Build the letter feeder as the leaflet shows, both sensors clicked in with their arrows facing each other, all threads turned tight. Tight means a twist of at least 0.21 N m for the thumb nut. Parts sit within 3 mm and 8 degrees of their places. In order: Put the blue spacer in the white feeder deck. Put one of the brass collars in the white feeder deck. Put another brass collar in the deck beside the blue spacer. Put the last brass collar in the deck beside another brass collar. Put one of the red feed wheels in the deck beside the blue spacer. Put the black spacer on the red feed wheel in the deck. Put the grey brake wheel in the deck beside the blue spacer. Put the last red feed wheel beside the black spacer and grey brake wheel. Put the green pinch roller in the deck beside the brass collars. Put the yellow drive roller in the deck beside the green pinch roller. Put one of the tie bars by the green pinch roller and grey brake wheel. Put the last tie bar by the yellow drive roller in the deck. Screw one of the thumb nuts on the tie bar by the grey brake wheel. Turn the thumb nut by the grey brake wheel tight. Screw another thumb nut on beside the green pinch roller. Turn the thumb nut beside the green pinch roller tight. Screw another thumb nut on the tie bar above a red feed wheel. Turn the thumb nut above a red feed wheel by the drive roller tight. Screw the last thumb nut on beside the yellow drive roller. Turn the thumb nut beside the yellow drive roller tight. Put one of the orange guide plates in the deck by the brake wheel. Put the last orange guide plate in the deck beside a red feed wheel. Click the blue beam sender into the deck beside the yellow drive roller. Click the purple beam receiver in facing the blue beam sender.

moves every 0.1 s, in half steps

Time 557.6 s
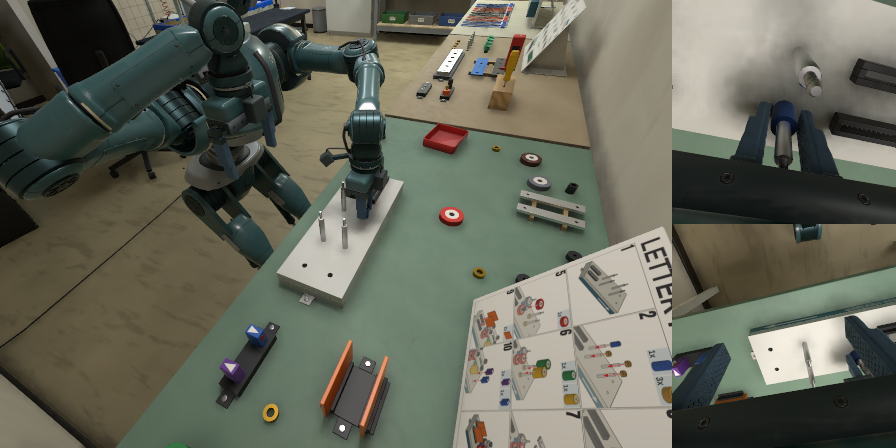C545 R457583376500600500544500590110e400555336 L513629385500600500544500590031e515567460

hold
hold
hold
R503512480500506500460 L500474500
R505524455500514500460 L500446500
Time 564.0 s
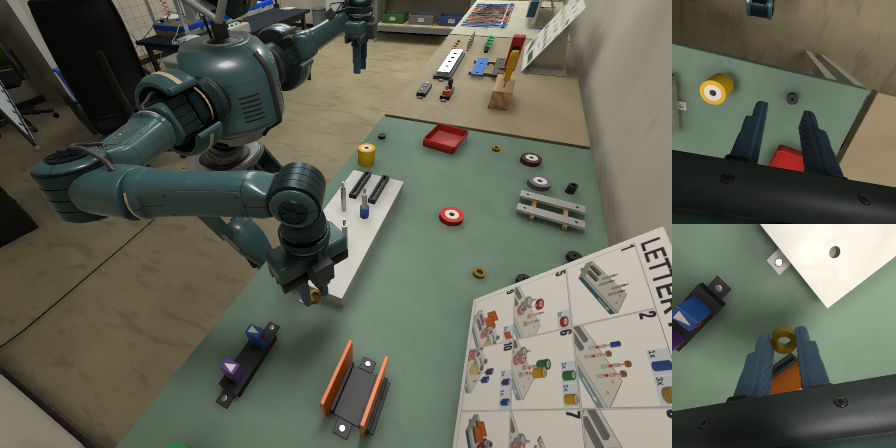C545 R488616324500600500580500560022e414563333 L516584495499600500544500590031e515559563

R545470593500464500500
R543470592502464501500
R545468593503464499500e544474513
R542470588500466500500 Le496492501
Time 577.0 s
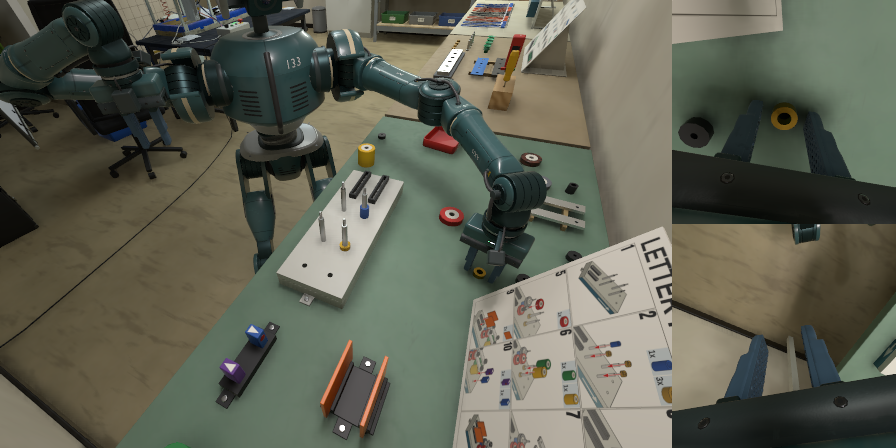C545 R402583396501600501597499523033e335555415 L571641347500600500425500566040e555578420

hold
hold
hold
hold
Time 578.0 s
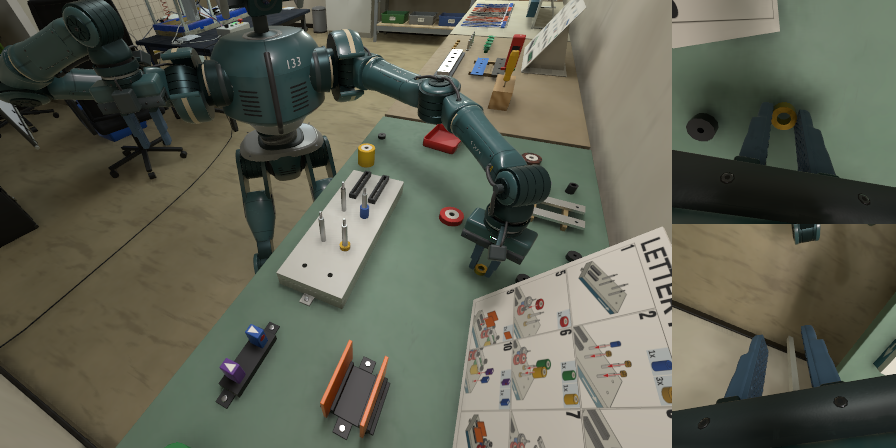C545 R402583396501600501597499523033e335555415 L570636347500600501427499568022e556575420

L458414530500536500500e544444538
L443412538500542500500
L435418542502544501500
L430424544502546501500
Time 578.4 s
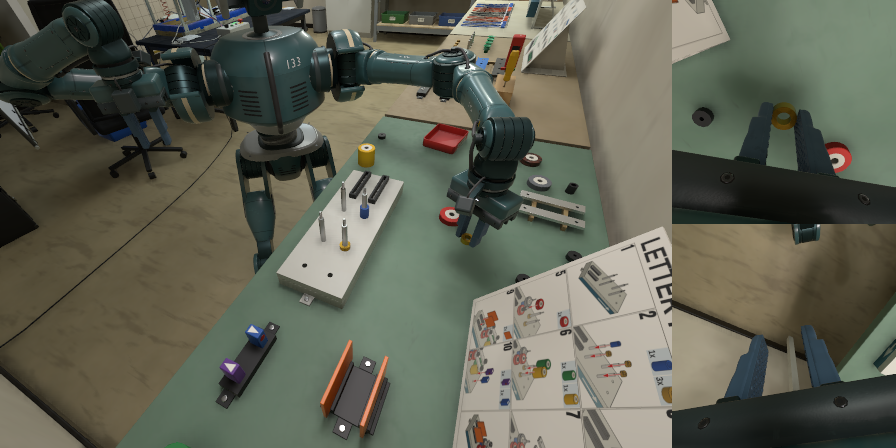C545 R402583396501600501597499523033e335555415 L560618354501600501449500586022e564565428

L427426547502546501500
L421434552502544501500
L417448552501544503500
L412462555501546503500
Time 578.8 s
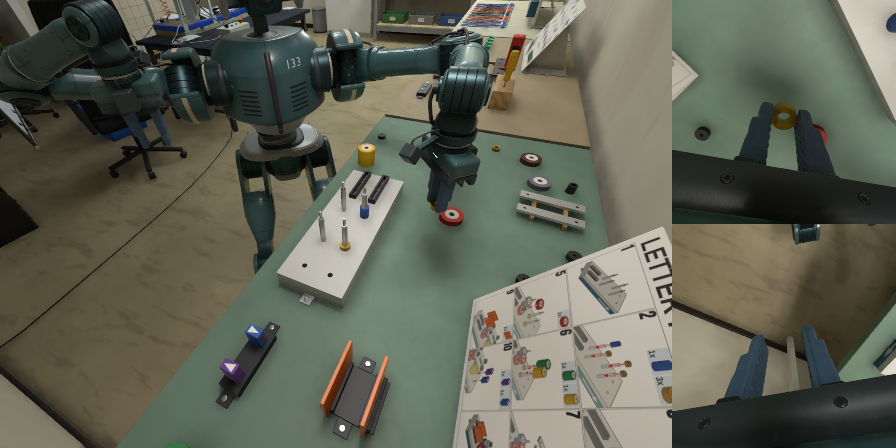C545 R402583396501600501597499523033e335555415 L544604364501600501479499598022e567559434

L406472559502546501500
L406484561502544501500
L404496560502544501500
L404506560502546501500e492492493
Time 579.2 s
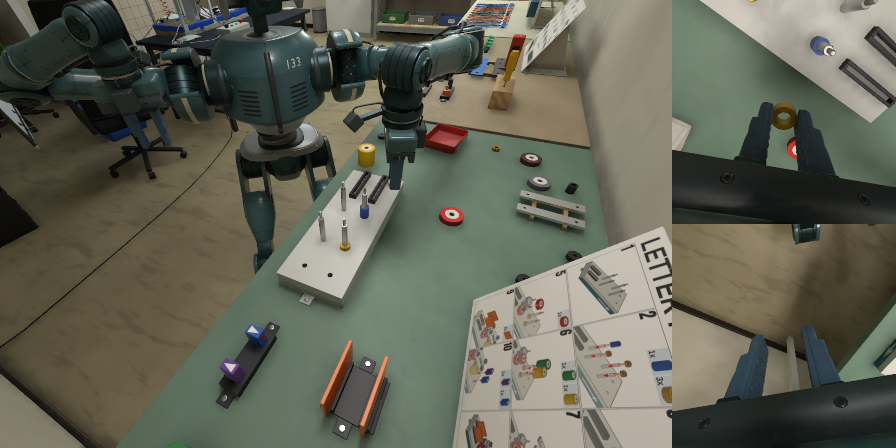C545 R402583396501600501597499523033e335555415 L524600376501600501512499599022e568557435

L406512559502544501500e489490490
L420514551501538503500
L438514540501530503500
L455512527501522503500
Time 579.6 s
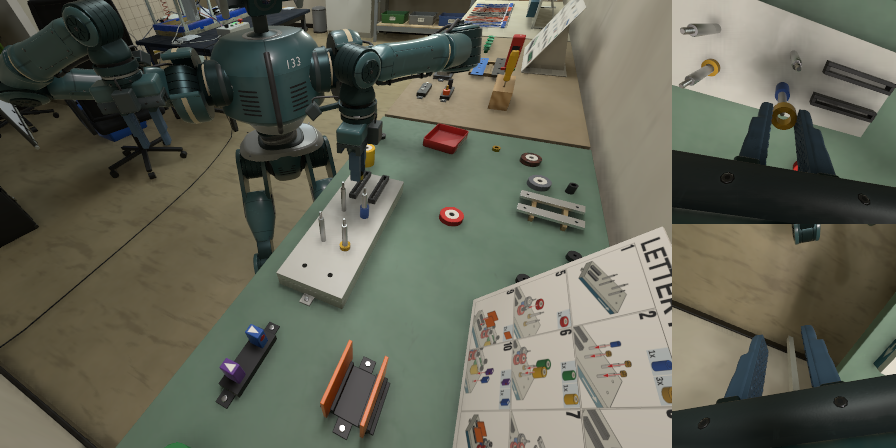C545 R402583396501600501597499523033e335555415 L507603387501600501539499592022e565555433

L471508518500514500500
L487504508500506500500
hold
L500500500
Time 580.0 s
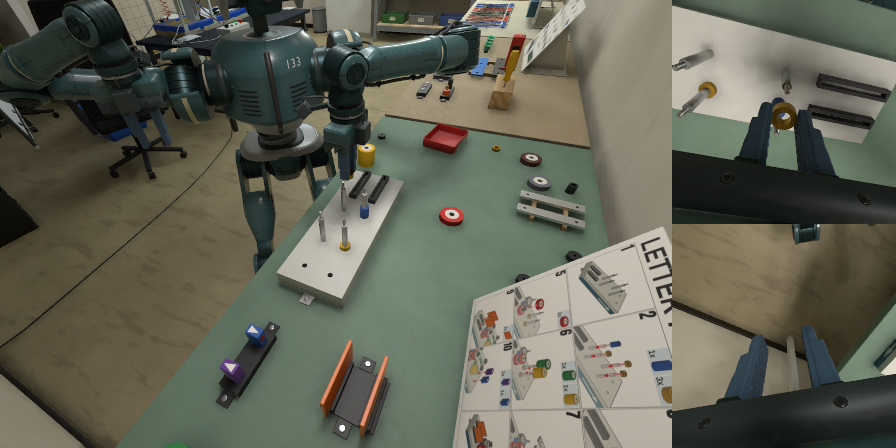C545 R402583396501600501597499523033e335555415 L503604389501600501544499590022e564556432

hold
L497502501
L487508506499500502500
L477516511
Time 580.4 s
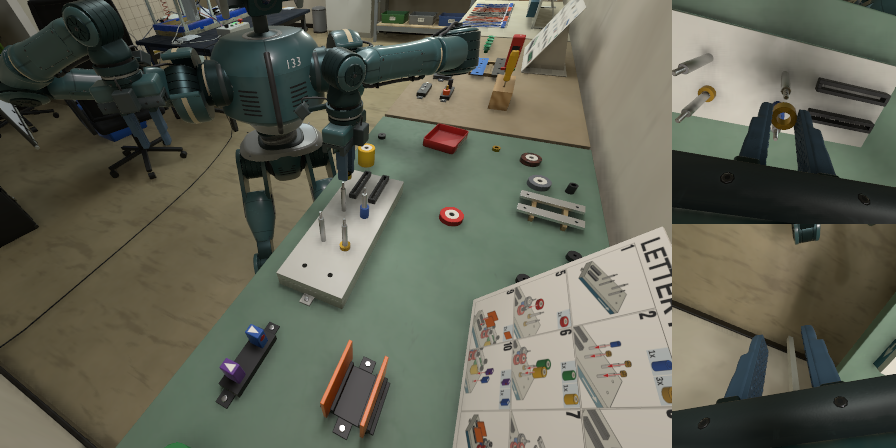C545 R402583396501600501597499523033e335555415 L502605390500600501544499590022e564556431

L482518509
L492518504
L500520500
L500522500
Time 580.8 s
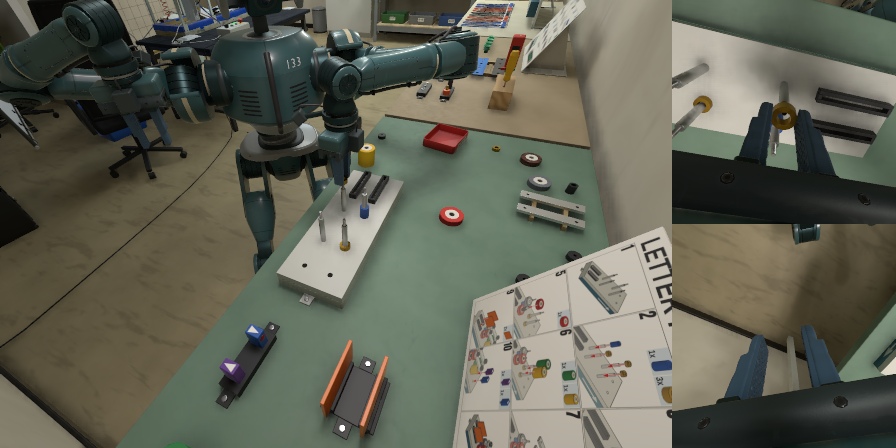C545 R402583396501600501597499523033e335555415 L500609391500600501544499590022e564557430

L500522500
L500520500
L502516501
L501512498
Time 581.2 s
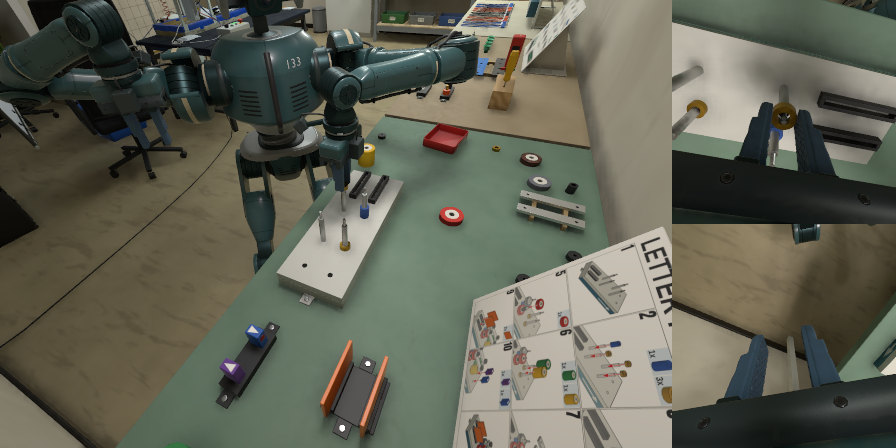C545 R402583396501600501597499523033e335555415 L500613391500600501544499590022e564559430

L500510500
L500510500
hold
hold
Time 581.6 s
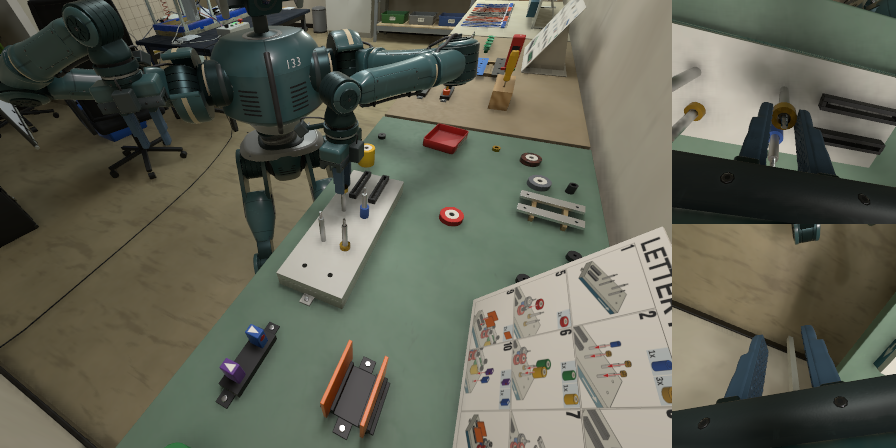C545 R402583396501600501597499523033e335555415 L500615391500600501544499590022e564560430

hold
L500518500
L500536500
L501548498
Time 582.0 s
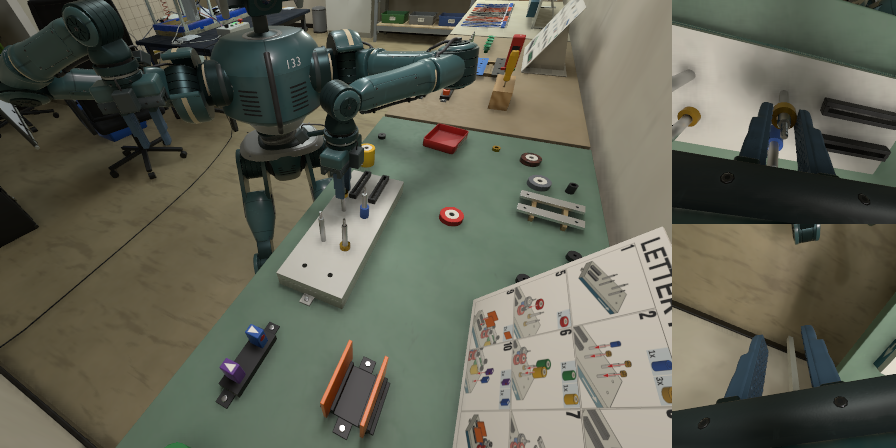C545 R402583396501600501597499523033e335555415 L500620391500600501544499590022e565562430

L501546498499500502500
L500544500
L500542500e501514498
L500530500
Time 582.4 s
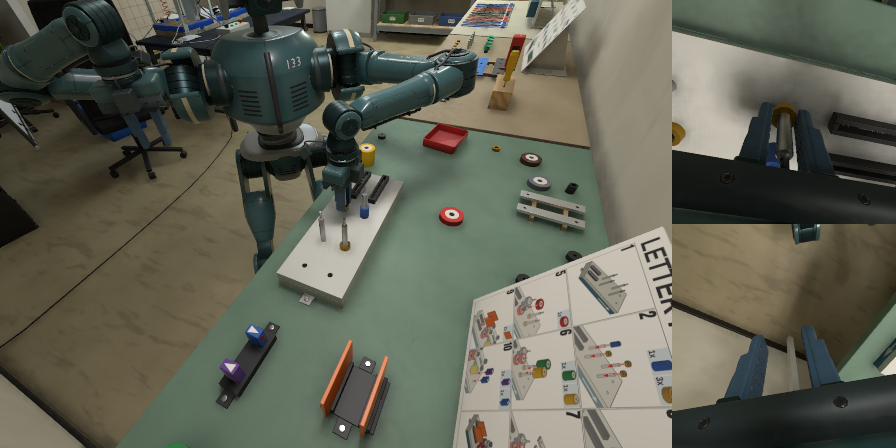C545 R402583396501600501597499523033e335555415 L500629391499600501544500590022e565567429

L500516500
L500508500
hold
L500502500
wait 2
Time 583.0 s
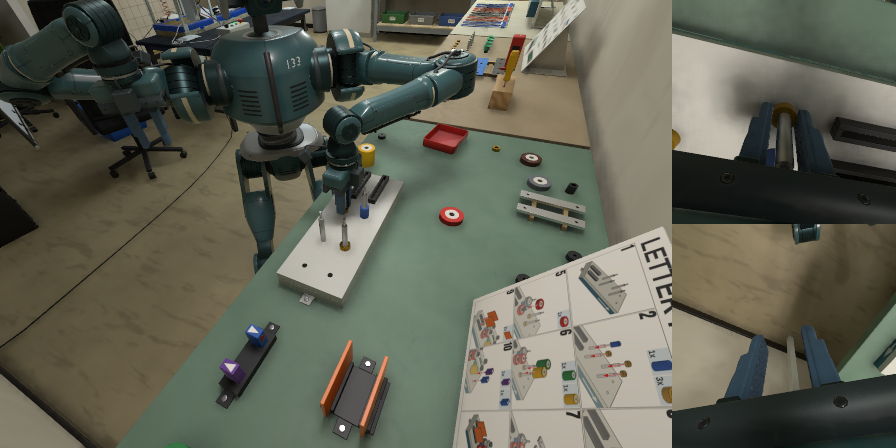C545 R402583396501600501597499523033e335555415 L500631391499600501544500590022e565567429

L500500500500500500511
hold
hold
hold
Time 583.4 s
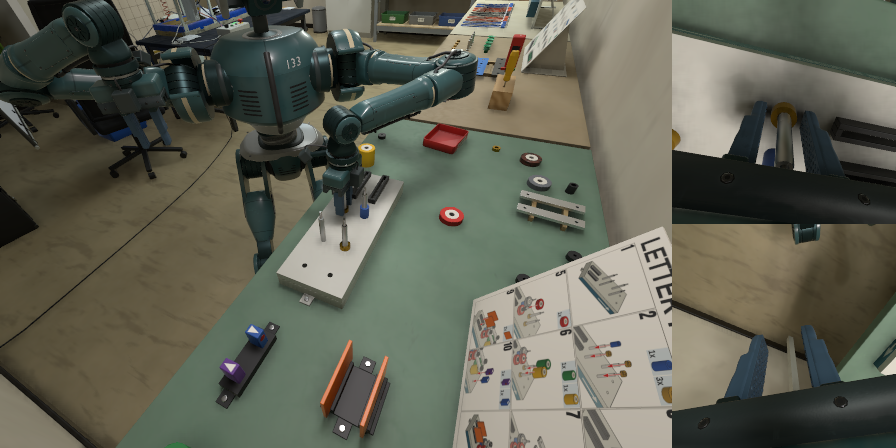C545 R402583396501600501597499523033e335555415 L500631391499600501544500590033e565567429

hold
hold
L500474500500500500507
L500444500
L500414500
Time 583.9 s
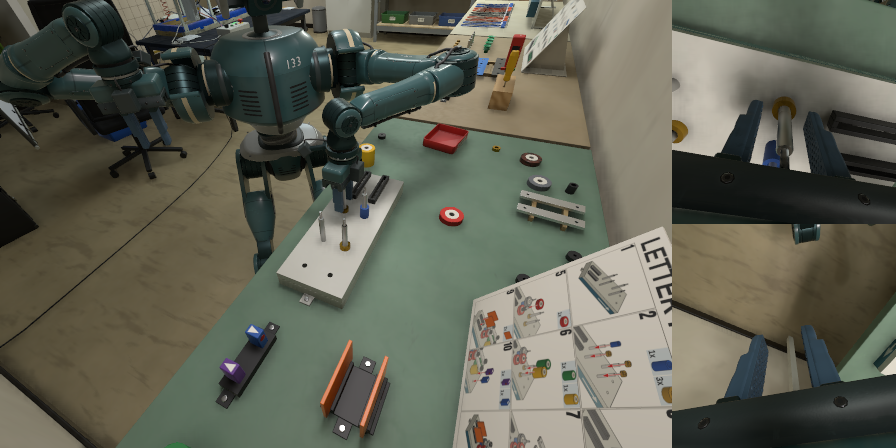C545 R402583396501600501597499523033e335555415 L500627391499600501544500590040e565565429

L504400501503500499500
L516402510503494499500
L533422522501488498500e516462533
L563462538499478497500e541482560
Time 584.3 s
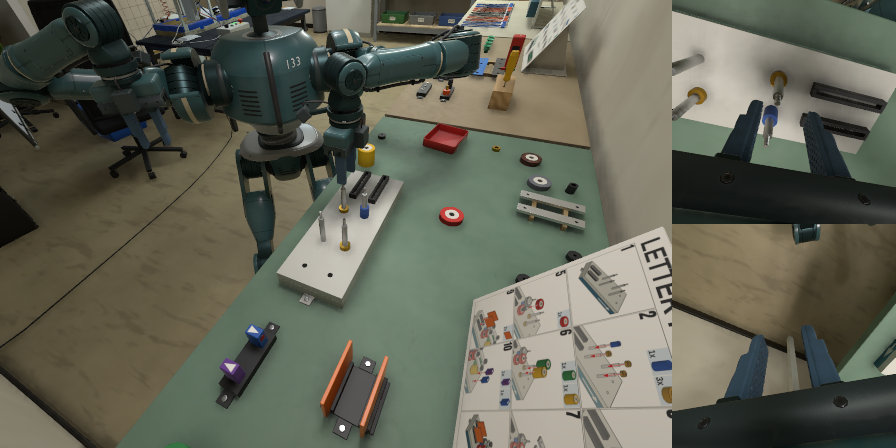C545 R402583396501600501597499523033e335555415 L504606393500600501541499591040e566557433

L588494553499470496500e559500583
L600516559499464496500e562522593
L598520558500464494500e556524597
L598522558500464494500
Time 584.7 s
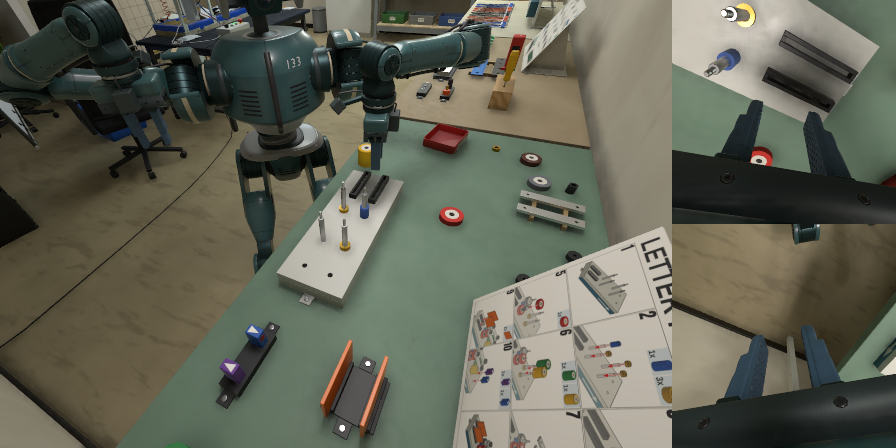C545 R402583396501600501597499523033e335555415 L521606403502600500521499598040e579559453

L597522558500466494500
L598522558500466494500
L600522561502466494500
L600522561502464494500
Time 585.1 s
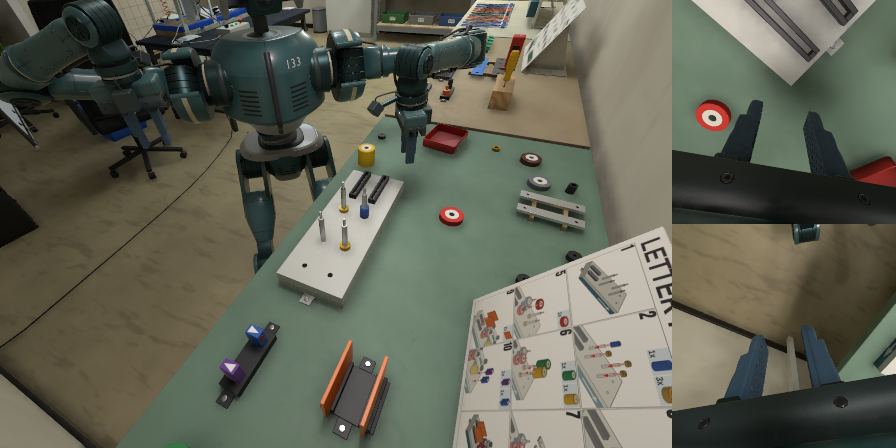C545 R402583396501600501597499523033e334555415 L544611417506600501492499600040e586567475

L597522558502466494500
L598522558502464494500
L598520560502466494500
L600522561502466494500
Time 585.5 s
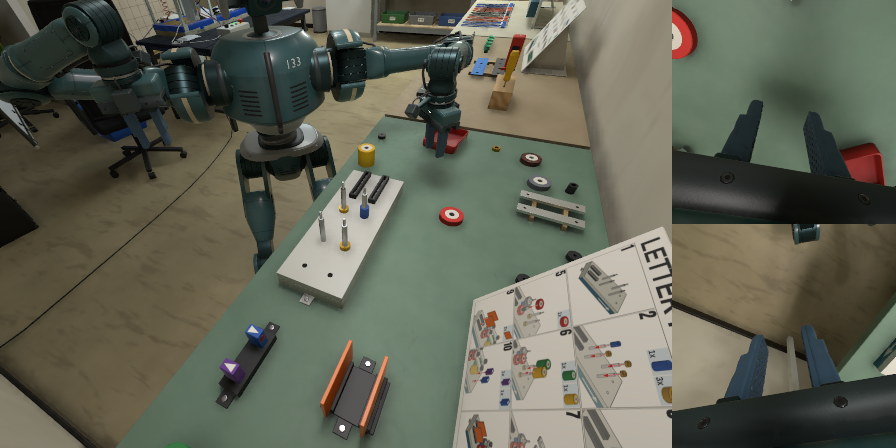C545 R402583396501600501597499523033e334555415 L564616430509600504467499594040e585575497

L598522560502464494500
L598522558502464494500e476528564
L598522560504466495500e478528554
L598522560504466495500
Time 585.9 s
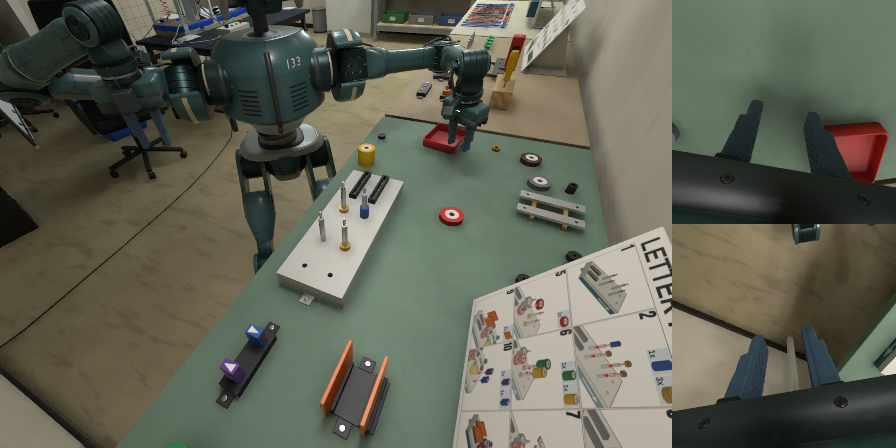C545 R402583396501600501597499523033e334555415 L585620443510599509444499583040e580581511

L598522560504466495500
L598520558504464495500e485496533
L598520558504464495500
L598520558504466495500
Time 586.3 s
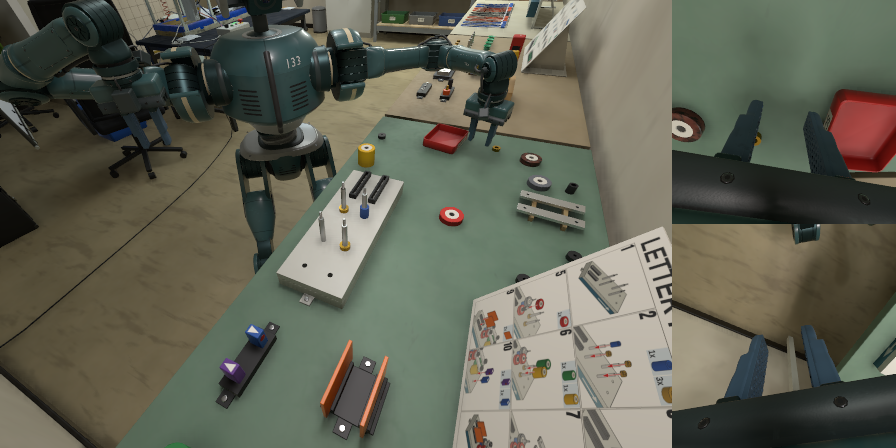C545 R402583396501600501597499523033e334554415 L605625456510598514425498566040e577581519

L595520557504466495500
L583518549504470495500
L566514537503478497500e504500493
L547510524501486496500e505502491
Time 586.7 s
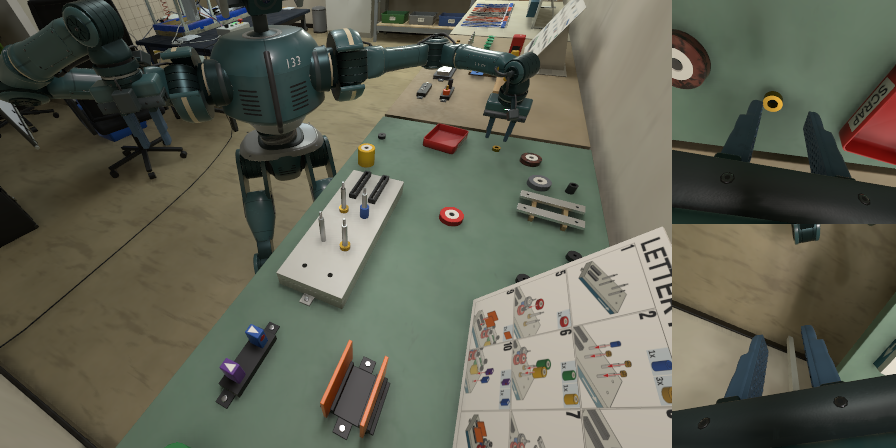C545 R402583396501600501597499523033e334555415 L622629467509598519413498548040e577580519

L530506517501490498500e501504496
L515502507
hold
L500500500501500498500
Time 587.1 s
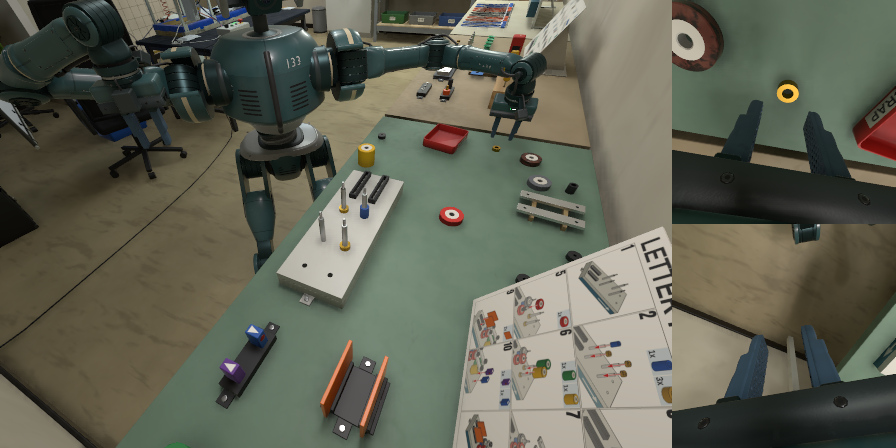C545 R402583396501600501597499523033e334554415 L626630469508598520410499544040e577581518

hold
hold
L500518500
L497538501
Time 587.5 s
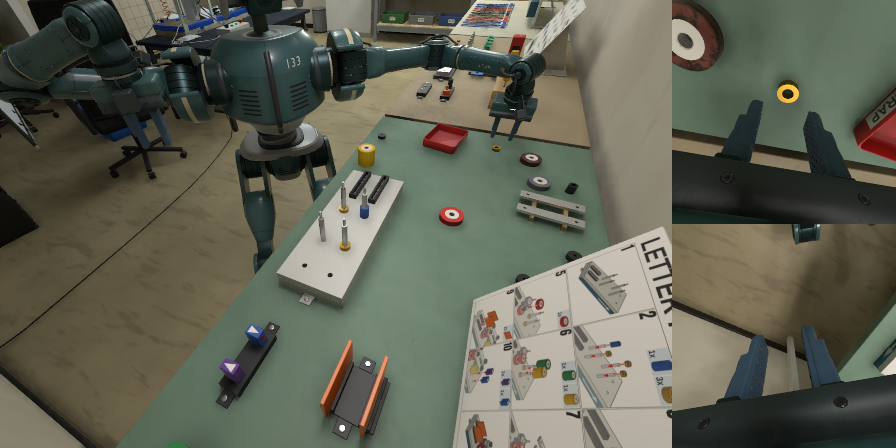C545 R402583396501600501597499523033e334554415 L626630469509598520410499544040e577581519

L497544503
L499538502
L500526500
L501516498
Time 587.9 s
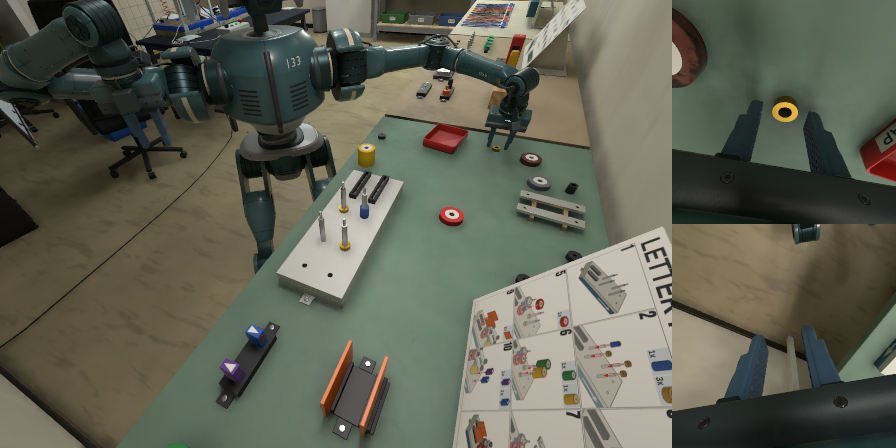C545 R402583396501600501597499523033e334554415 L626639469509598520410499544040e577581519

L501508498
L500504500
hold
hold
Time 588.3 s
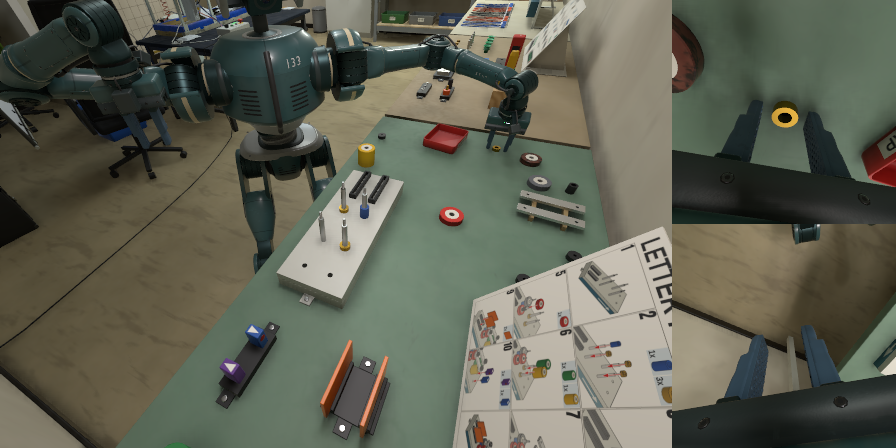C545 R402583396501600501597499523033e334554415 L626640469509598520410499544040e577581519

hold
L500500500498498499460
hold
hold
hold
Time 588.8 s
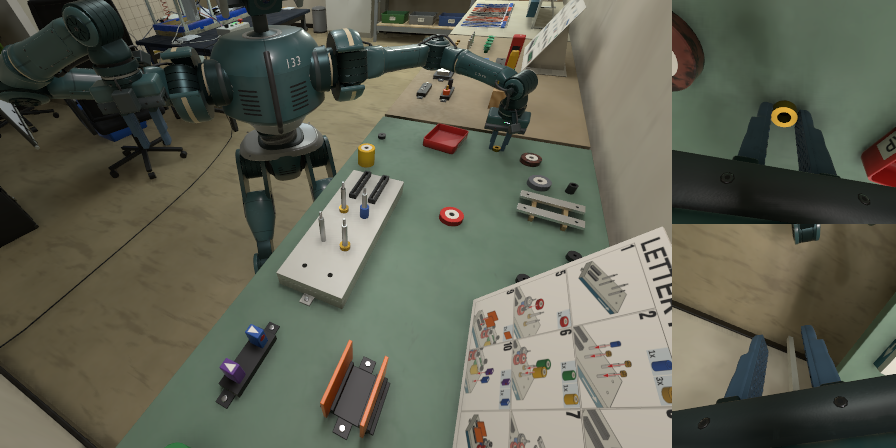C545 R402583396501600501597499523033e334554415 L626640469509598519410500544023e577581519

hold
hold
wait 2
L496474499499498502500
L489450494499494502500
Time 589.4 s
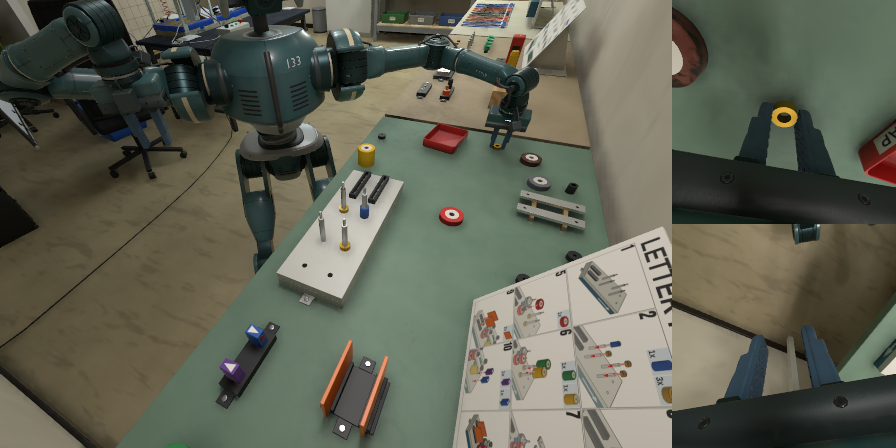C545 R402583396501600501597499523033e334554415 L625637469508598519410499543023e577581519

L461440476500486500500e504502493
L435446455502478501500e506506487
L417454440502472501500
L412464436502470501500
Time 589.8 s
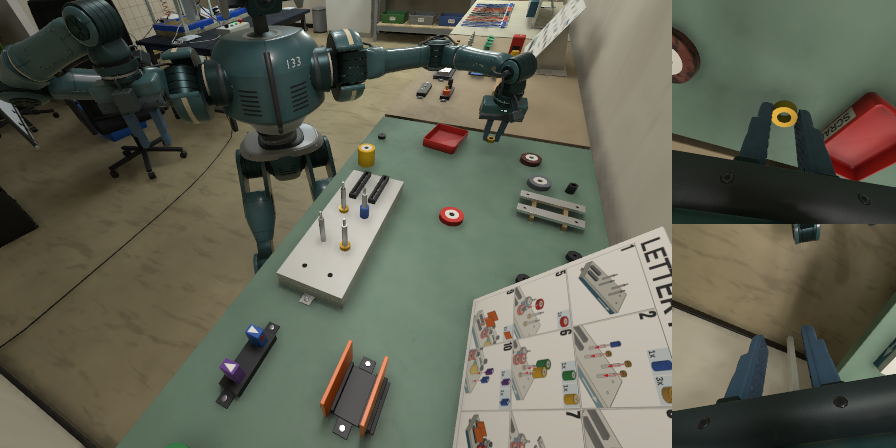C545 R402583396501600501597499523033e335555415 L612626459506598521404500527023e578581517

L410472436500472500500
L406474435499472502500
L406478435499470502500
L406478435501470503500
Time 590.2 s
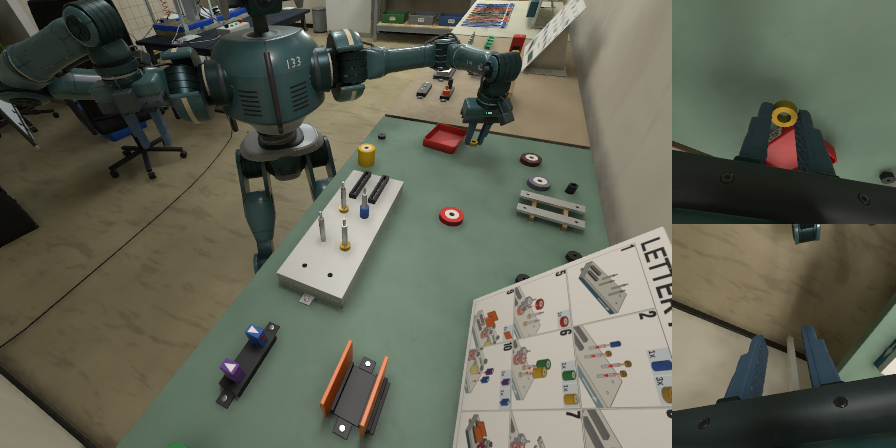C545 R402583396501600501597499523033e335555415 L592621446501598521400500506023e581578509

L407476433501472503500
L406476435499472502500
L406476435500470500500
L408478435500470500500
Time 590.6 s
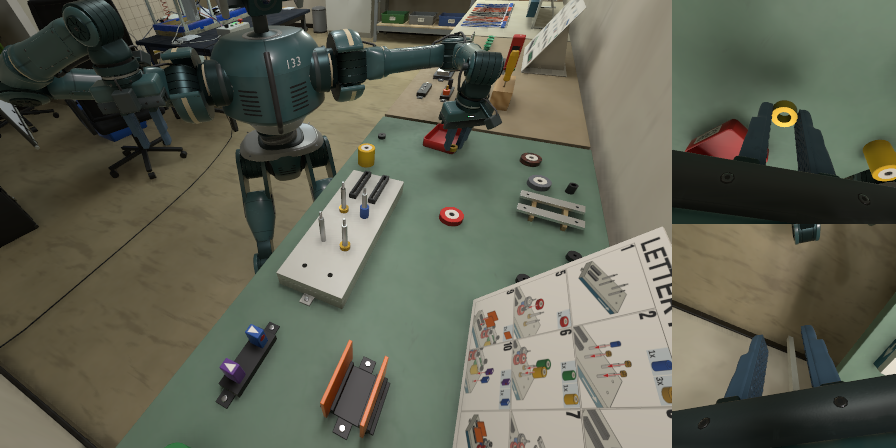C545 R402583396501600501597499523033e335555415 L573616432497598522401500486023e585575495

L408478433499472502500
L408476433499472502500
L408476433499472502500e498472417
L408476433499472502500
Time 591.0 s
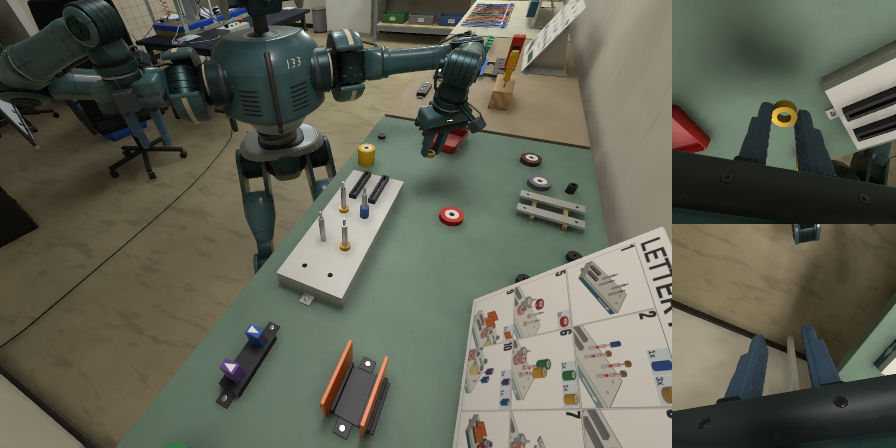C545 R402583396501600501597499523033e335555415 L554611418492598520406500466023e586571478

L408476433500470500500
L407476433500470500500
L408476435500472500500
L408476433499472502500
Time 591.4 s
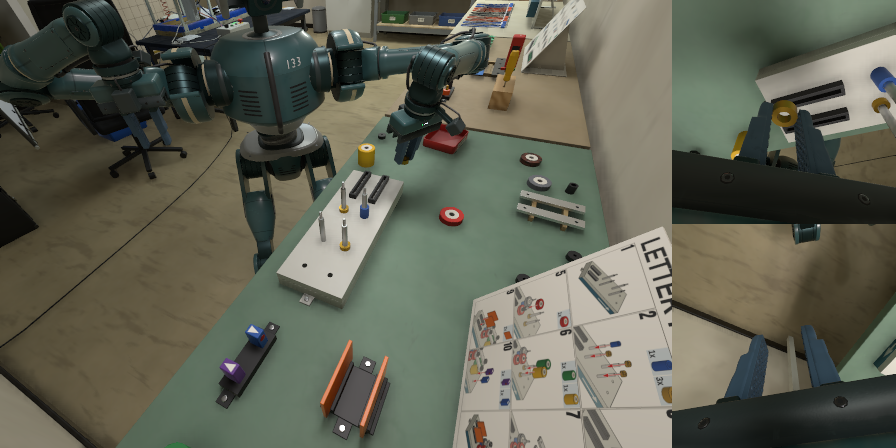C545 R402583396501600501597499523033e335555415 L534606404489598519415501447023e582565458

L410476434499470502500e460470417
L408478435499470502500e455468421
L408476433498472499500
L410478434498472499500
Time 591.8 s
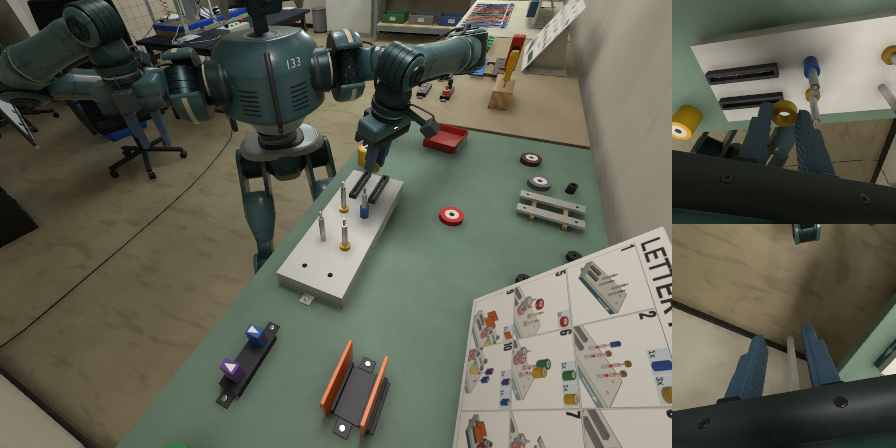C545 R402583396501600501597499523033e335555415 L515601390485598516428501431023e572559440

L408476433500472500500
L408480433499472502500
L408486433499472502500
L412496435498472499500
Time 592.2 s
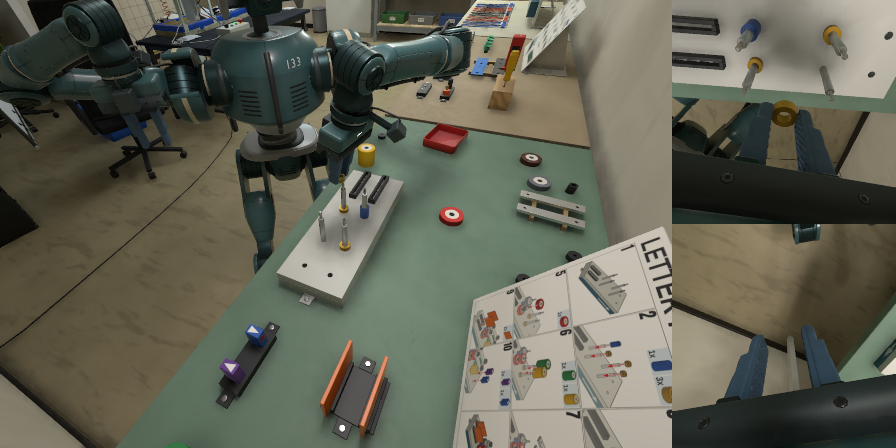C545 R402583396501600501597499523033e335555415 L496597376482597513444501417023e558555425

L426510445498476499500
L444524458500480500500
L470530477499486502500
L487526489499492502500
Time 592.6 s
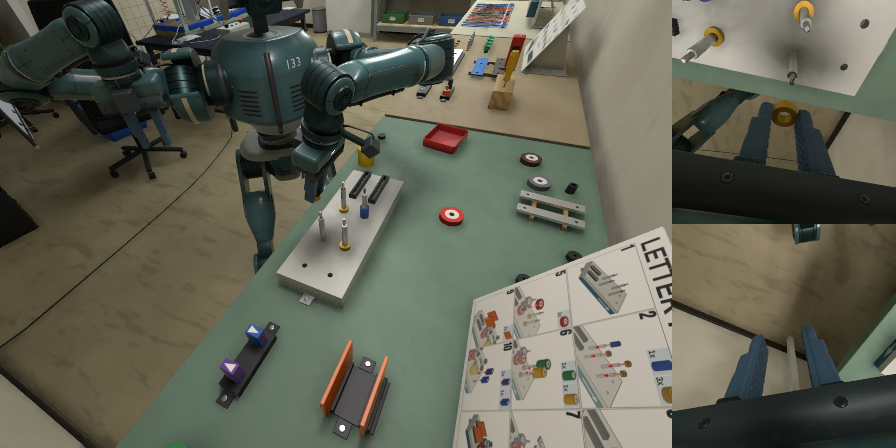C545 R402583396501600501597499523033e335555415 L485602368481598511455501411023e547555417

L497516497
hold
hold
hold
L511512493499500497500
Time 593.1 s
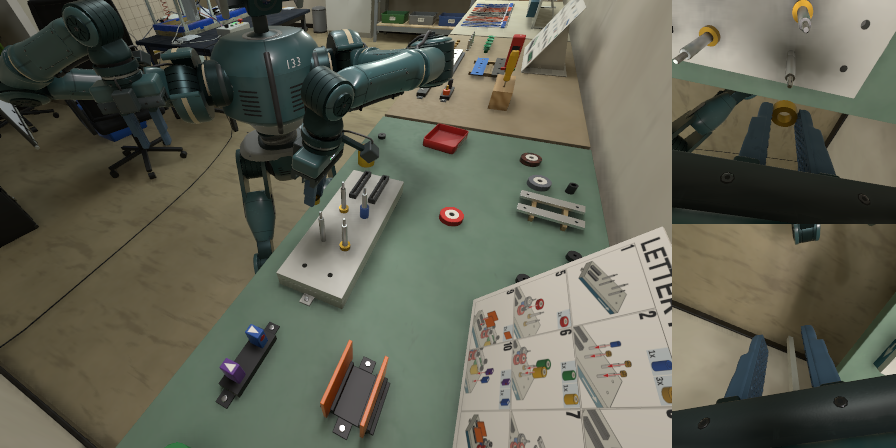C545 R402583396501600501597499523033e335555415 L485603368480598510455501410023e547556417

L519522487499500496500
L516524491
L508520496
L500520500
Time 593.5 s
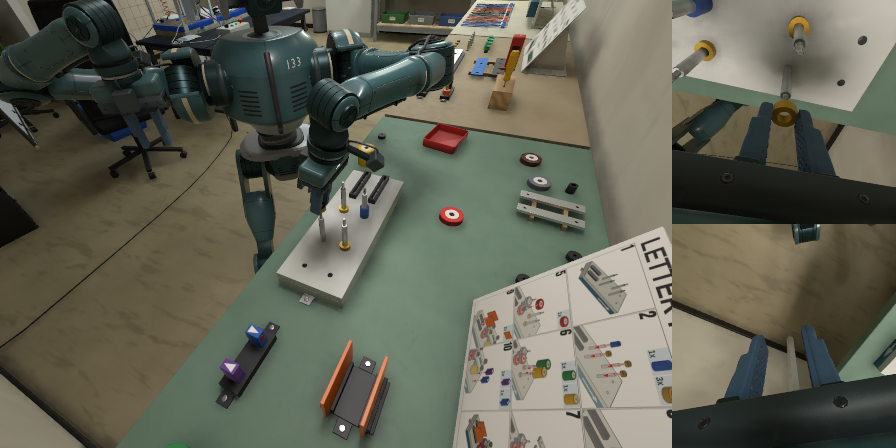C545 R402583396501600501597499523033e335555415 L488607366482598510456501410023e548558417

L500520500
L500520500
L500520500
L500518500
